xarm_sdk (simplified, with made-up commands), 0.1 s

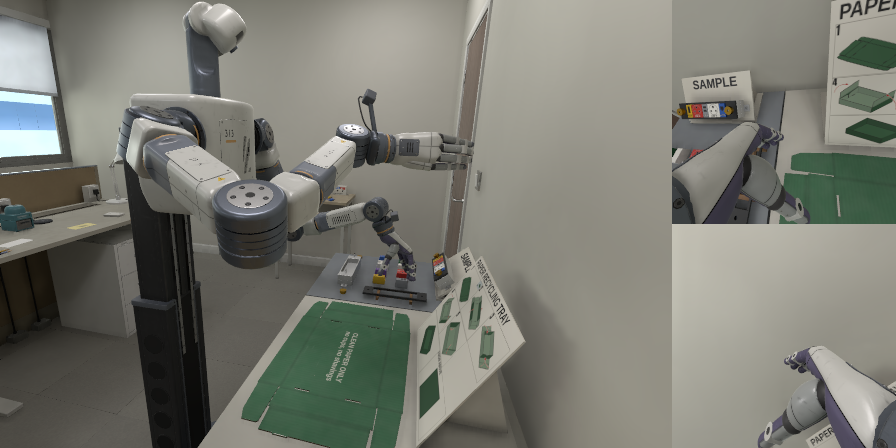R 624 19 557, 53 84 -14, 85 -52 10, 96, tips 15 -12 123, 21 106 124, 4 106 125, -13 107 122, -28 104 102. L 541 241 148, -7 -38 -92, -86 -44 25, 96, tips 15 12 123, 21 -106 124, 4 -106 125, -13 -107 122, -28 -104 102. Base. Camera 558 -808 588, -20 94 -26, 98 21 3
right.set_servo_cartesian([624.3, 19.1, 557.1, 144.3, -79.7, 94.1])
right.set_gripper_position(850)
right.move_thumb(14.9, -12.0, 123.1)
right.move_index(21.1, 105.6, 124.2)
right.move_middle(3.9, 106.3, 125.3)
right.move_ring(-12.6, 106.7, 121.6)
right.move_little(-28.1, 104.4, 102.2)
left.set_servo_cartesian([541.4, 240.5, 148.4, 165.0, -17.1, -58.6])
left.set_gripper_position(850)
left.move_thumb(15.0, 12.0, 123.1)
left.move_index(21.1, -105.7, 124.2)
left.move_middle(4.0, -106.2, 125.3)
left.move_ring(-12.5, -106.9, 121.5)
left.move_little(-28.1, -104.4, 102.2)
base.move(0.0, 0.0, 0.0)

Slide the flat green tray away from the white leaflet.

right.set_servo_cartesian([624.1, 18.9, 557.4, 144.1, -79.7, 94.2])
left.set_servo_cartesian([536.8, 189.3, 117.7, 168.0, -9.8, -75.9])
base.move(0.0, -0.1, 0.0)
